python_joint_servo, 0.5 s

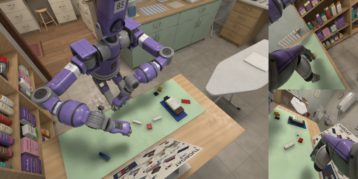R joints 101 78 -80 106 102 -49 -23, 490 -290 1004, 4 6 -100, 71 70 7, 0, tips 21 44 80, 17 48 124, 6 44 75, -10 40 67. L joints 108 6 -98 106 81 -47 1, 311 -186 947, 0 1 -100, 17 99 1, 56, tips 15 -12 124, 24 -82 126, 6 -83 126, -10 -40 66. Torso joints 452. Base. Camera 733 -429 1729, -45 42 -79, 71 71 -3
right.servo_j([1.759, 1.366, -1.398, 1.849, 1.783, -0.863, -0.396])
right.gripper.move(0.000)
right.move_thumb(0.021, 0.044, 0.080)
right.move_index(0.017, 0.048, 0.124)
right.move_middle(0.006, 0.044, 0.075)
right.move_ring(-0.010, 0.040, 0.067)
left.servo_j([1.880, 0.112, -1.713, 1.857, 1.418, -0.815, 0.025])
left.gripper.move(0.056)
left.move_thumb(0.015, -0.012, 0.124)
left.move_index(0.024, -0.082, 0.126)
left.move_middle(0.006, -0.083, 0.126)
left.move_ring(-0.010, -0.040, 0.066)
torso.move(0.452)
base.move(0.000, 0.000, 0.000)

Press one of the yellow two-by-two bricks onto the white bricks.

right.servo_j([1.766, 1.464, -1.387, 1.714, 1.830, -0.951, -0.497])
right.move_thumb(0.022, 0.045, 0.081)
right.move_index(0.017, 0.048, 0.125)
right.move_middle(0.006, 0.043, 0.075)
right.move_ring(-0.010, 0.040, 0.066)
left.servo_j([1.731, -0.190, -1.626, 1.511, 1.330, -0.906, -0.019])
left.gripper.move(0.055)
left.move_index(0.023, -0.082, 0.126)
left.move_middle(0.006, -0.082, 0.125)
